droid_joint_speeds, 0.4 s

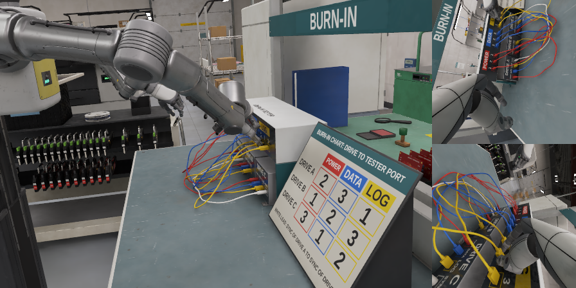R joints 74 45 -103 77 -18 8 57, 744 -74 185, 58 6 -81, -4 100 4, 2, tips 17 39 134, 18 64 136, 7 48 67, -11 46 60. L joints 26 90 -70 130 -7 -45 52, 508 417 207, 35 46 -82, -80 60 0, 14, tips 15 -29 134, 17 -72 135, 7 -47 80, -11 -43 71. Torso joints 906. Base. Camera 459 -1205 523, 12 95 -28, 99 -15 -7

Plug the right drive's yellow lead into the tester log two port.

[0.06, 0.00, -0.08, 0.04, 0.01, -0.09, 0.07, 1.00, 0.000, 0.000, 0.000, 0.000, -0.002, -0.003, 0.000, 0.000, 0.000, 0.000, 0.000, 0.000, 0.00, 0.00, 0.00, 0.00, 0.00, 0.00, 0.00, 0.86, 0.000, 0.000, 0.000, 0.000, 0.000, 0.000, 0.000, 0.000, 0.000, 0.000, 0.000, 0.000, 0.000, 0.000, 0.000, 0.000]
